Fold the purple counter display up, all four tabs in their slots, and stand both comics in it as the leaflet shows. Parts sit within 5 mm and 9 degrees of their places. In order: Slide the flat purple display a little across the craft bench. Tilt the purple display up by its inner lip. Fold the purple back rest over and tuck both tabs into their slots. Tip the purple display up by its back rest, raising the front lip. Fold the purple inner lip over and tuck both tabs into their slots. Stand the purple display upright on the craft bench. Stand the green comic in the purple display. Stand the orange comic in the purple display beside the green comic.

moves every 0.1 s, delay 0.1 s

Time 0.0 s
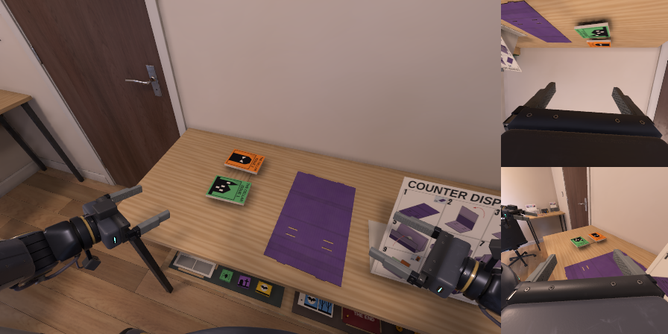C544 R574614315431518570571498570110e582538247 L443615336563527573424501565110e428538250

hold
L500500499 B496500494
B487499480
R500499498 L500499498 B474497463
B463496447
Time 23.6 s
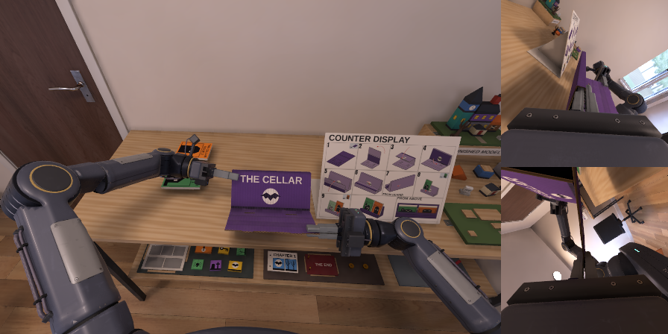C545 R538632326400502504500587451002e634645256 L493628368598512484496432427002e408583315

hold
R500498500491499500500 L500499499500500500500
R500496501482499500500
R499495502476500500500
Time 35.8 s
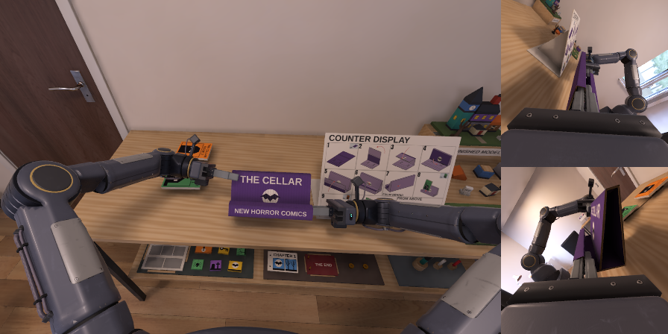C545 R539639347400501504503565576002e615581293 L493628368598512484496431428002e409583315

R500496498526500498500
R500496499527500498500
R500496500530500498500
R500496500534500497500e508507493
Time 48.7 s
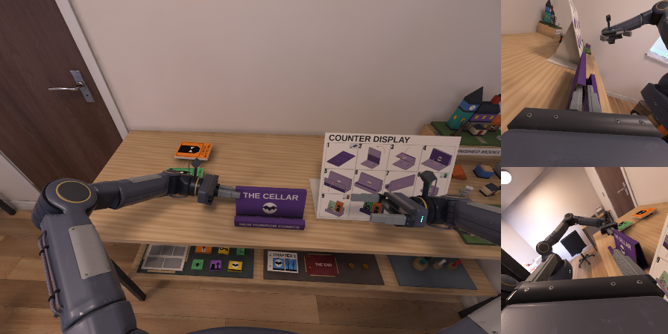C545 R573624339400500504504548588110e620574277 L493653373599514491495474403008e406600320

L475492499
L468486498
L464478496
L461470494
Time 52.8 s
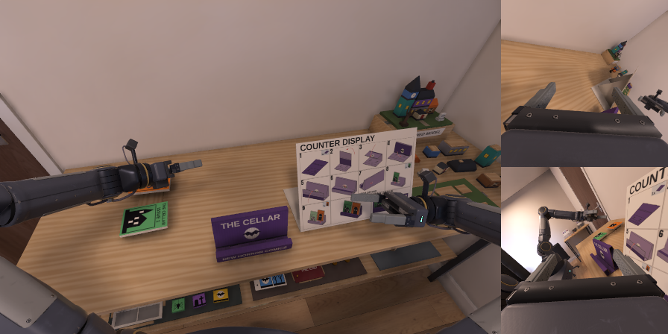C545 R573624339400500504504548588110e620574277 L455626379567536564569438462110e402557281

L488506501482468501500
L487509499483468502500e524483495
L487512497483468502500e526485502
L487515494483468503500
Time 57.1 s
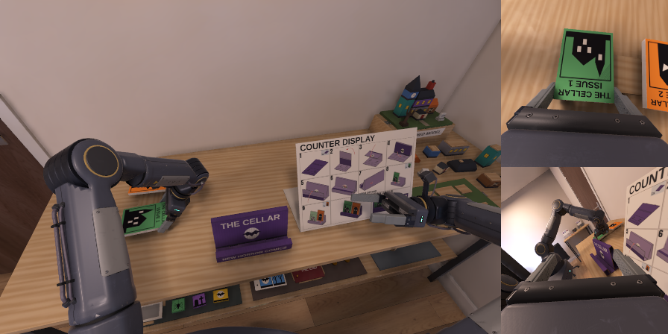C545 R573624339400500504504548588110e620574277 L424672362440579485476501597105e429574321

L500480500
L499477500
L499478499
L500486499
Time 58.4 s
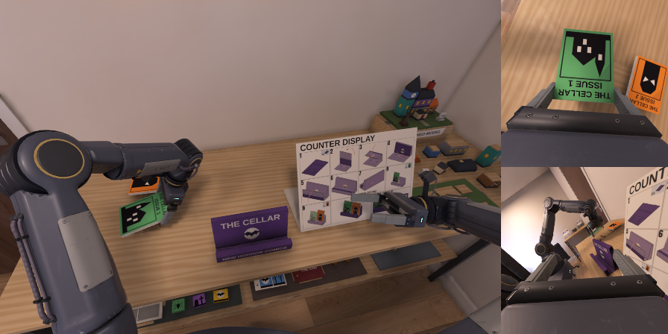C545 R573624339400500504504548588110e620574277 L432654358454588488457490590105e426560307

L542469482519474489500
L545472483520473490500
L545477485520473491500
L546480487521473492500
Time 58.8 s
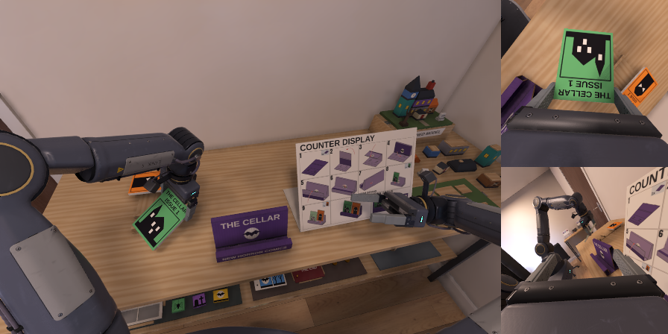C545 R573624339400500504504548588110e620574277 L449641351472596501424478561105e426549293

L546483489522474493500
L545486490523475493500
L545490492525476491500
L541492494526479490500
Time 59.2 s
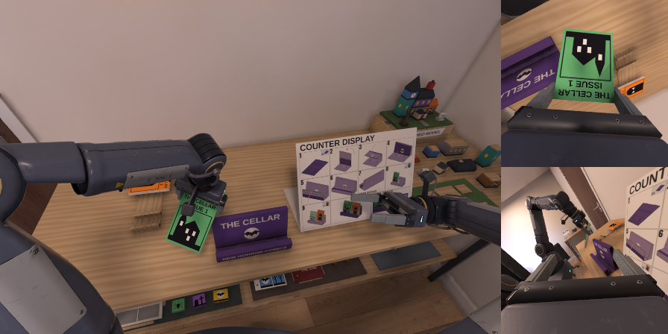C545 R573624339400500504504548588110e620574277 L469634347478595523406474520105e431543285

L537495496527482487500
L531498498526485485500
L521502499519489487500
L511504500512494491500
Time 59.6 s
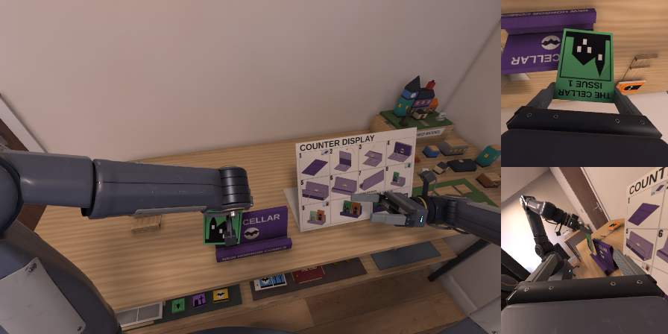C544 R573624339400500504504548588110e620574277 L485632346484584552401490487105e437540282

L503503500505497495500
hold
hold
hold
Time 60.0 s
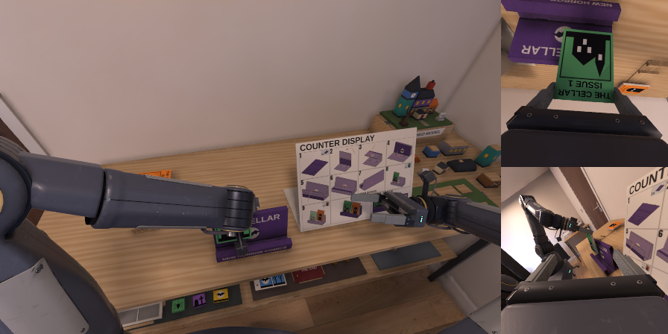C544 R573624339400500504504548588110e620574277 L488633346488579560402500481105e439540282

hold
hold
L498499500
hold
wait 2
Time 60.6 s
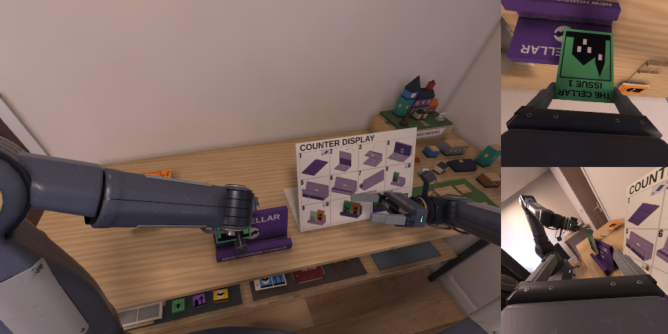C544 R573624339400500504504548588110e620574277 L488633346488579560402500481105e439540282

L499502499500500500490
L499506499
L499513499
L498517499
L498519499
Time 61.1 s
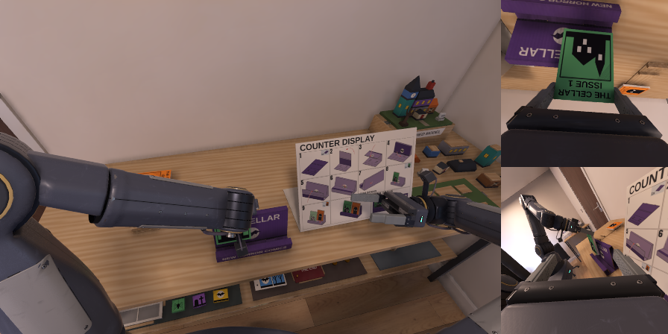C544 R573624339400500504504548588110e620574277 L488636346488579560402500480105e440541284

L498519499
L499516499
L499512498
L499507498
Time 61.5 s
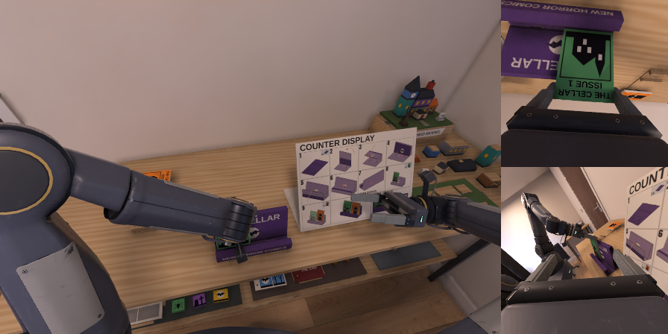C545 R573624339400500505504548588110e620574277 L487644346488579560402500480105e443542289

L499504499500501500510
hold
L499500499
hold
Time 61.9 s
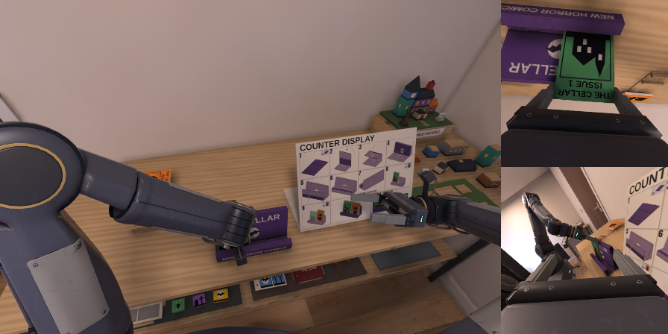C544 R573624339400500504504548588110e620574277 L487646346488579560402500481105e444543291

hold
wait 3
L500497498
L500494496
L500489493
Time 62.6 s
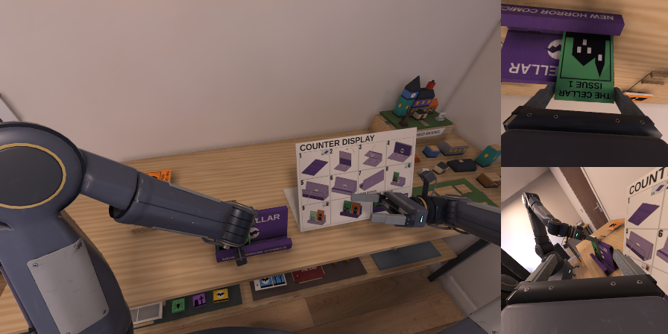C545 R573624339400500504504548588110e620574277 L487646346488579560402500481110e444543291

L500485492
L500481493
L499480497499501500500
L492476511495506503500
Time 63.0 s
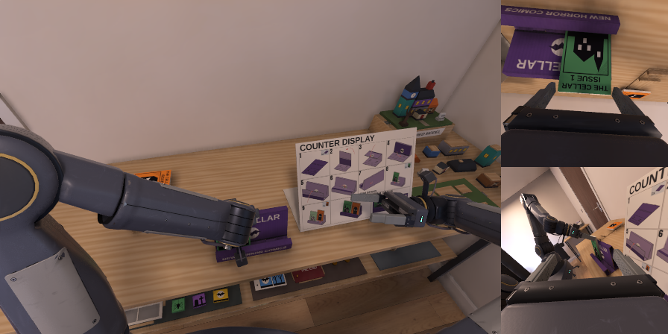C544 R573624339400500504504548588110e620574277 L488641344488579560402500481110e442541286

L482476526489512505500
L474484538486517507500
L469496542485520508500
L465509540484522510500
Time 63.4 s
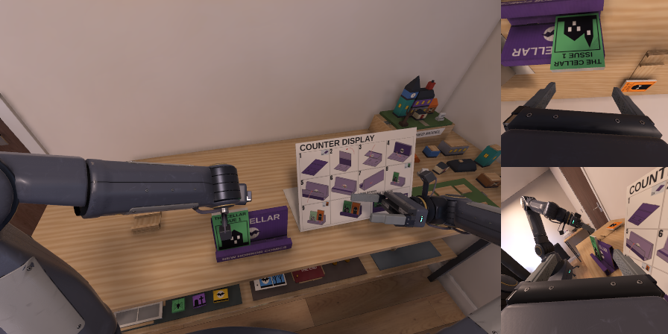C544 R573624339400500504504548588110e620574278 L482632353491586551400492497110e434541282

L462517538482525512500
L460524533481527514500
L460528530481528515500
L460528529482527516500
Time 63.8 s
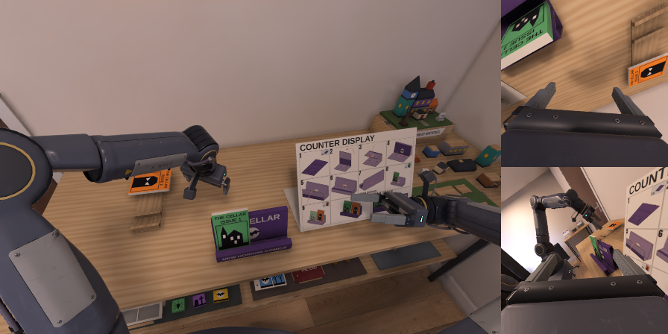C545 R573624339400500505504548588110e620574277 L466638369490595530408480534110e430549295

L458529530482528518500
L458527531482527519500
L458525533482525519500
L459521536482523518500
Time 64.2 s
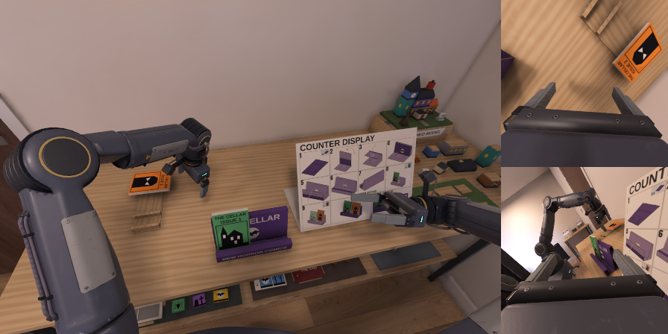C545 R573624339400500505504548588110e620574277 L449650382475596510434475571110e430563313

L459519538482522518500
L460517537481522518500
L463515534480522517500
L472511524484517513500
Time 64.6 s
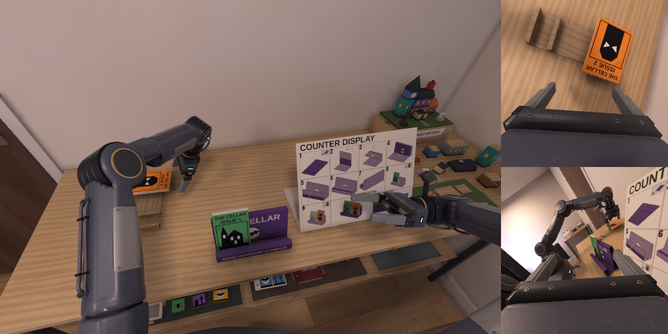C545 R573624339400500505504548588110e620574277 L432659397452588495466487593110e438583328

L480509514489512509500
L490503506496506505500
hold
hold
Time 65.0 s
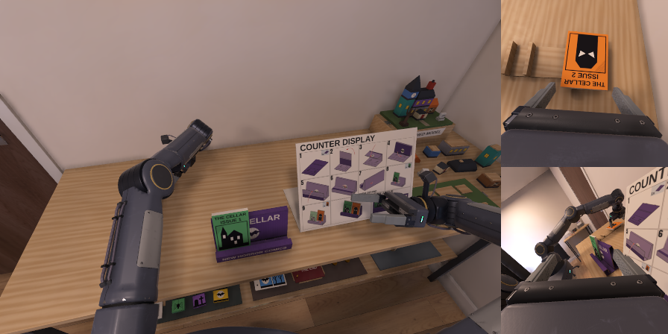C545 R573624339400500505504548588110e620574277 L423664404440579490484501599110e444598335

hold
hold
L499500499500500500500
hold
L498502499
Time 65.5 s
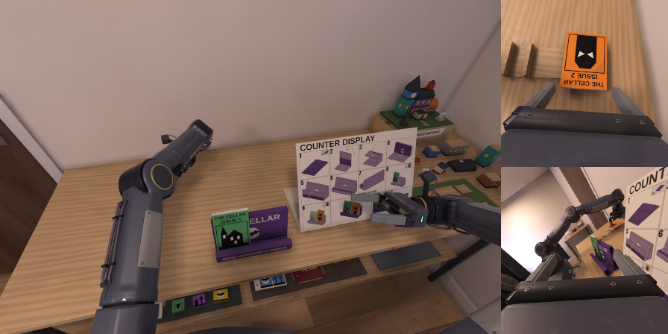C545 R573624339400500504504548588110e620574277 L423663404439579491484500599110e445598335

L496505498
L493508497
L491510497
L490512497
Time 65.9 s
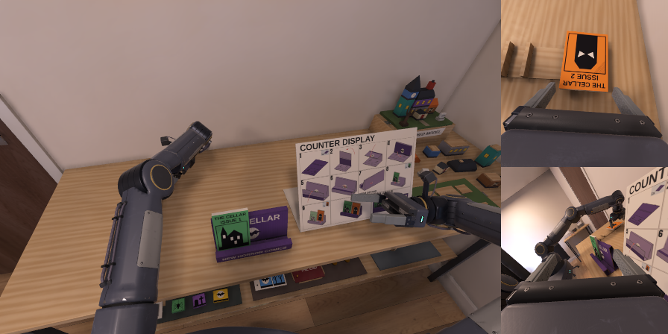C545 R573624339400500504504548588110e620574277 L422666404439579490484500599110e444599335

L489513497
L491511498
L493509498
L495506498
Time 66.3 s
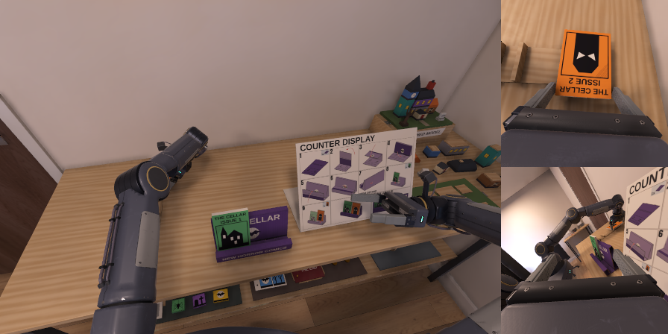C545 R573624339400500504504548588110e620574277 L418671403439579490484500599110e441601335

L496503498
hold
hold
L500499499500500500493
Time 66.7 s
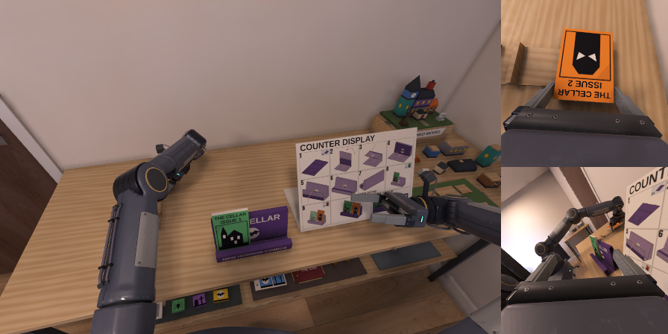C545 R573624339400500504504548588110e620574277 L416673403439579490484500599110e440601335

hold
hold
hold
hold
L500499499500500500493
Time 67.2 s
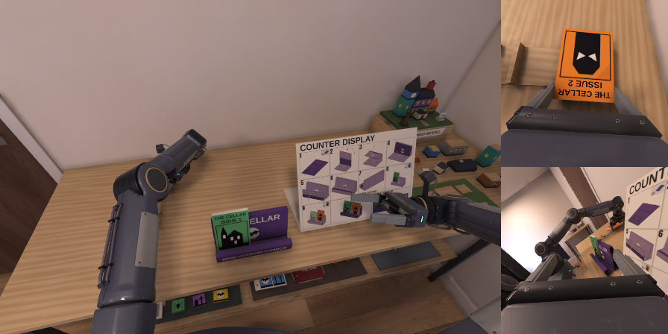C545 R573624339400500504504548588110e620574277 L417673403439579490484500599105e440602335

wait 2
L499499499500500500504
L499497499
L499494499
L499487499
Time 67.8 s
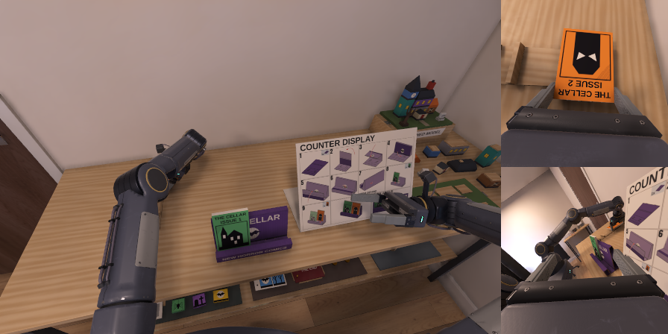C545 R573624339400500504504548588110e620574277 L417672403439579490484500599105e440602335

L500480499
L500477499
L500478498
L499485498
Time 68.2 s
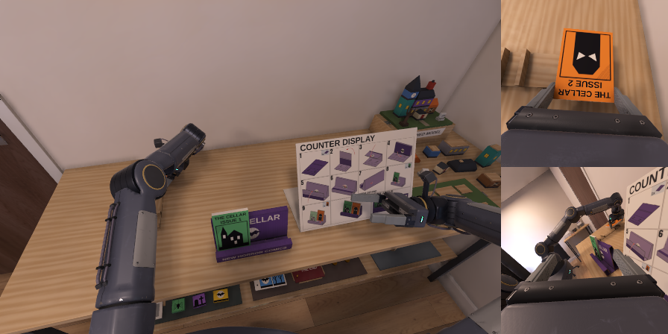C545 R573624339400500504504548588110e620574277 L417666403439579490484500599105e440598334

hold
hold
hold
L500499499
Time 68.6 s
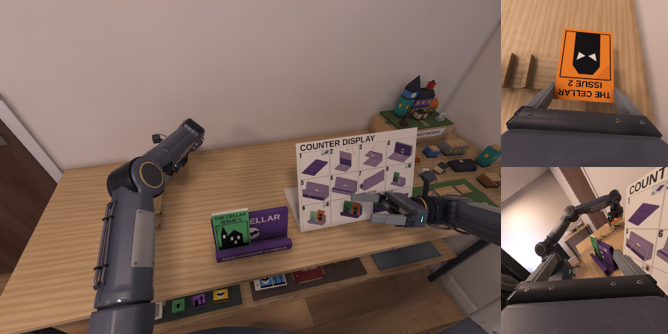C545 R573624339400500504504548588110e620574277 L417662403439579490484500599105e440596333

L500499499500500501500
L500498500500504503500
L499495501501509506500
L501489503501518511500
L503483505501526515500
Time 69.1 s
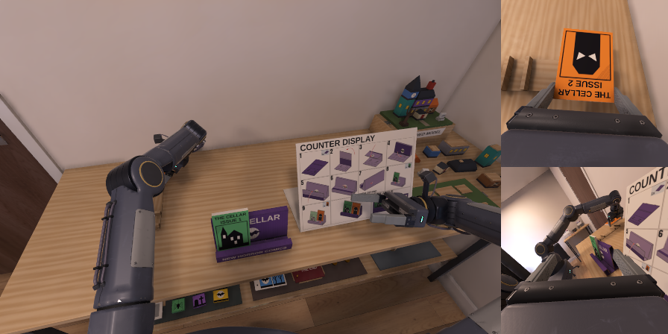C545 R573624339400500504504548588110e620574277 L417661403436576494490500600105e440594333

L508478505501531518500
L512475505501532518500
L517473504500532517500
L520472503499532516500
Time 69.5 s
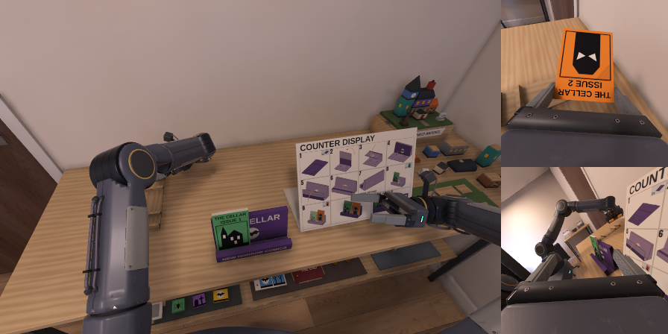C545 R573624339400500504504548588110e620574277 L420653406423559526532501595105e441579327

L524472502498532515500
L527472500498532515500
L530471497498533515500
L531472495497533515500
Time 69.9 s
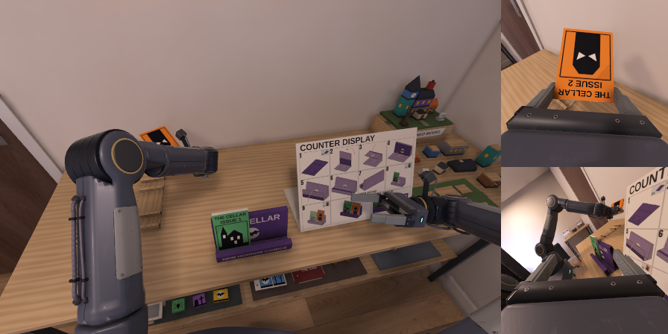C545 R573624339400500504504548588110e620574277 L430642407432543560571515569105e442566318

L534472493496534515500
L535474491496532514500
L538475488496533515500
L539476485496533515500
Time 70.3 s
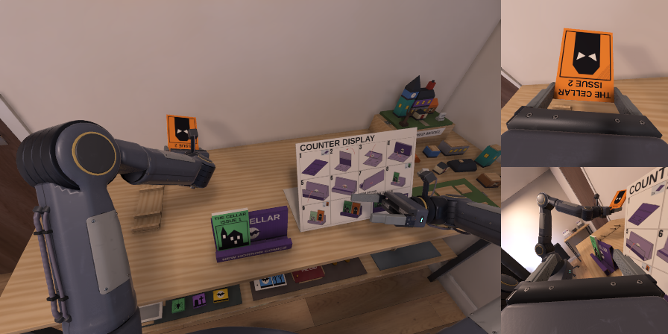C545 R573624339400500504504548588110e620574277 L444631405460536584589536527105e440555307

L539478483496533515500
L539480481496532515500
L540483478496532516500
L541484475496532516500
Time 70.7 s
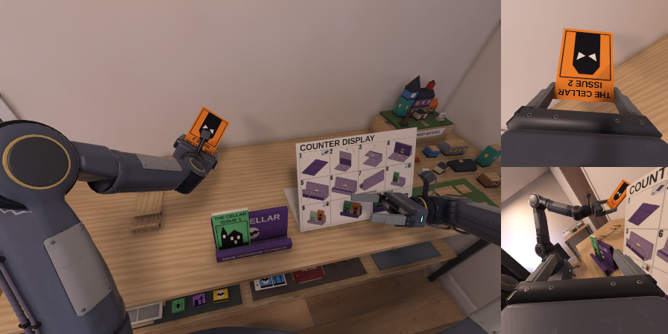C545 R573624339400500504504548588110e620574277 L461622398496537593581556482105e435547294

L540487473496531517500
L540488472497531518500
L540491470497531519500
L539494469498531520500
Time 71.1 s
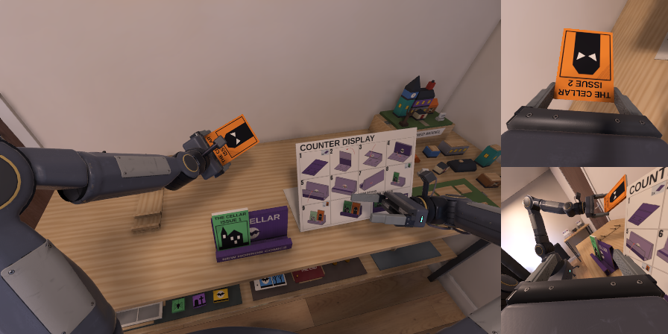C545 R573624339400500504504548588110e620574277 L479617387527546585547570447105e432542283

L537497468498530521500
L536500467499529522500
L534502467500527523500
L532506467501526525500
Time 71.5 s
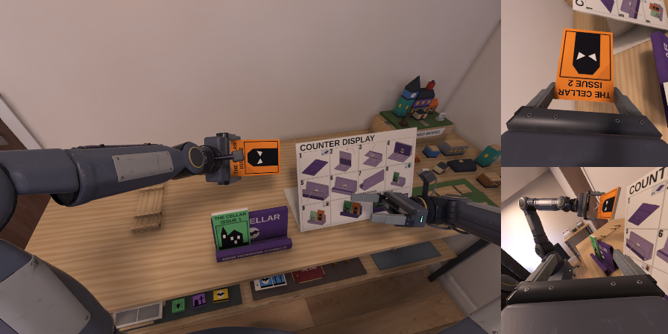C545 R573624339400500504504548588110e620574277 L495616374544560567497575434105e435539277

L529509469502524525500
L528512470503523527500
L525514472504522529500
L521516475506520530500
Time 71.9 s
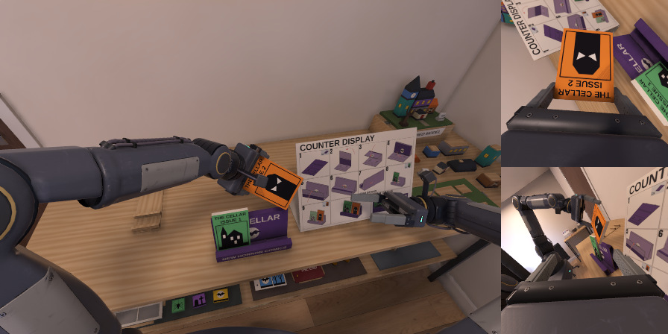C545 R573624339400500504504548588110e620574277 L508620362540575552447565446105e445537275

L516518480507517530500
L513519484507514531500
L508518490508511533500e557506490
L503516495509508533500
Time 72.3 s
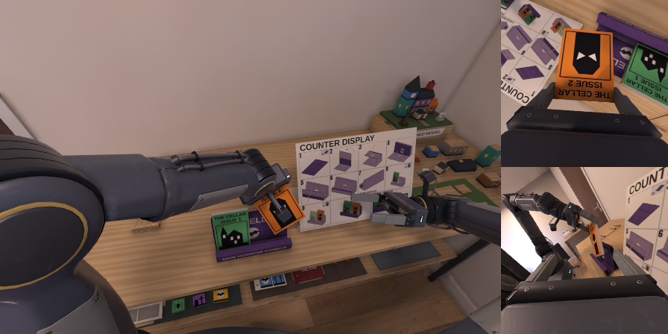C544 R573624339400500504504548588110e620574277 L515628353516584552412535470105e462536273

L501511498508506526500
L499506499505503516500
L497501500502501507500
L498500499
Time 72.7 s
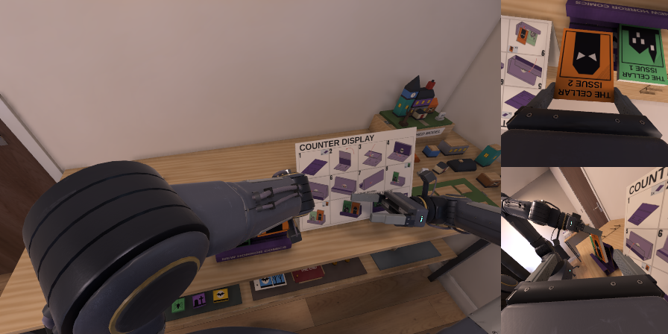C544 R573624339400499504504548588110e619574277 L516633352489579560402502480105e481540269

hold
L499500498500500500500
L499499499500500500490
L499502499
L499505499500500500500
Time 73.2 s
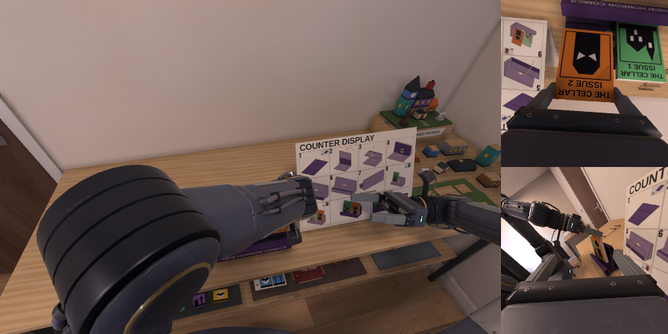C544 R573624339400500504504548588110e619574277 L516633352488579560402500480105e482540269

L499511499
L499514499
L499517499
L499517499
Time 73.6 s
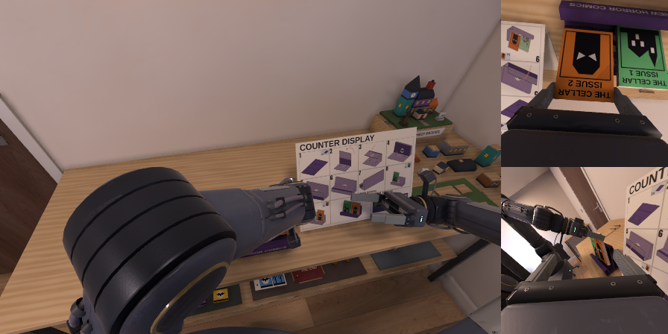C544 R573624339400500504504548588110e619574277 L516638352487579560402500480105e485542269

L498515499
L498512499
L499509499
L499506499
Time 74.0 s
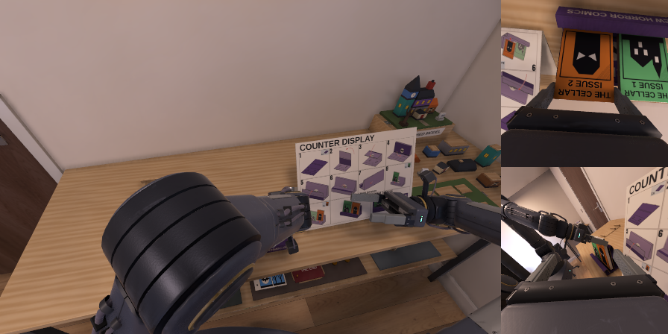C544 R573624339400500505504548588110e619574277 L516645352488579560402500480105e490544270

L499503499
L499501499500500500510
L499501499500500500503
hold
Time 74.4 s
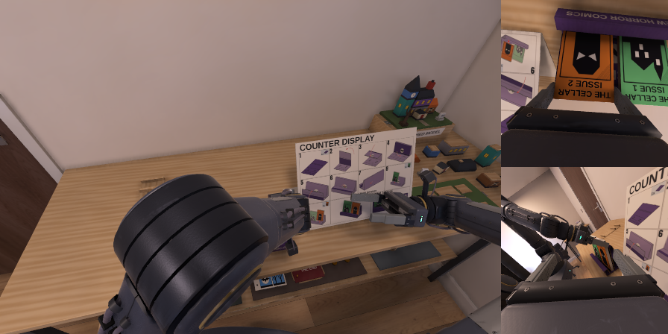C544 R573624339400500504504548588110e619574277 L516646352487579560402499480105e491545271

hold
hold
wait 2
L500497498
L500494496
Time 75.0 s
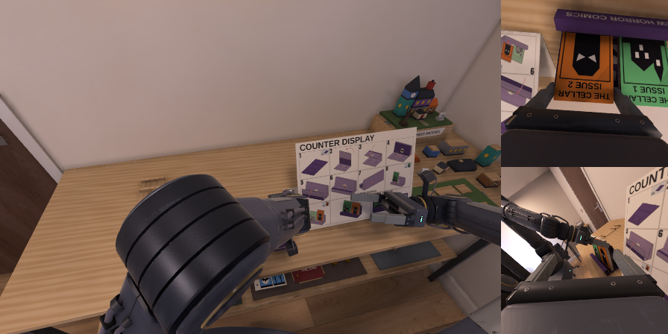C544 R573624339400500504504548588110e619574277 L516646352487579560402499480108e492545271

L500489493
L500485492
L500483493
L500482494
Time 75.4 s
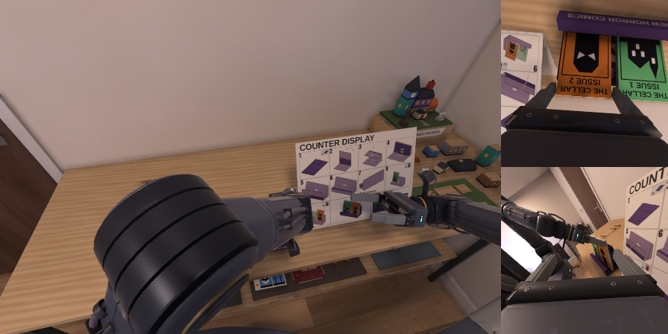C544 R573624339400500504504548588110e619574277 L516642350487579560402500480108e488543269

L501473490e484491489
L502463484
L503460477499500500500
L504463472498500500500
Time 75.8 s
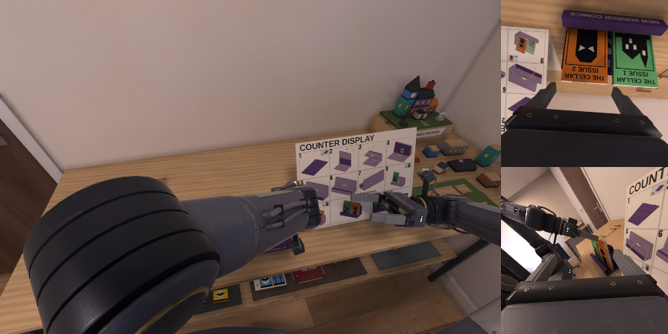C544 R573624339400499504504548588110e619574277 L517632346488579560402499481108e481539264

L505463470497500500500
L505465473496500499500
L504473480
L502483487
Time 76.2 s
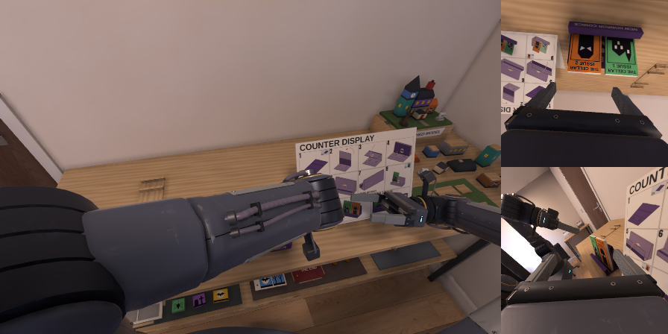C544 R573624339400499504504548588110e620574278 L520616335488581557402499481108e469535259

L500492493
hold
hold
hold
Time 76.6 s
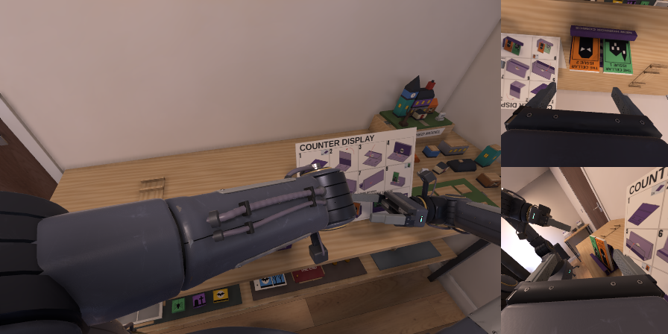C544 R573624339400500504504548588110e620574278 L520612331488582556402499481108e466535258

hold
hold
hold
hold
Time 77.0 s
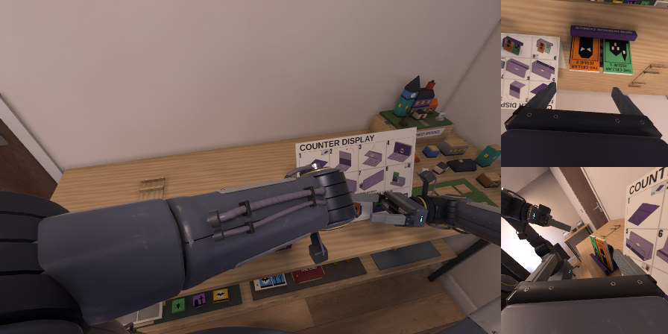C544 R573624339400500504504548588110e620574278 L520612331488582556402499481108e466535258

hold
hold
hold
hold
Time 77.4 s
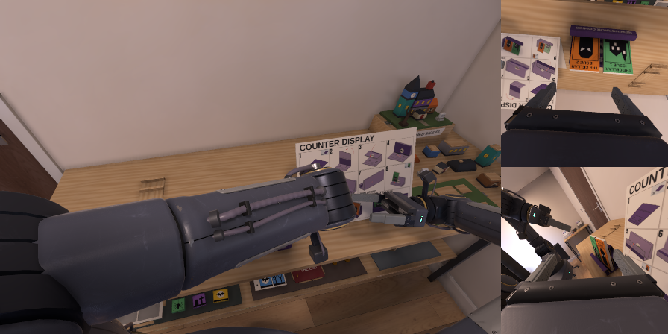C544 R573624339400500504504548588110e620574278 L520612331488582556402499481108e466535258

done
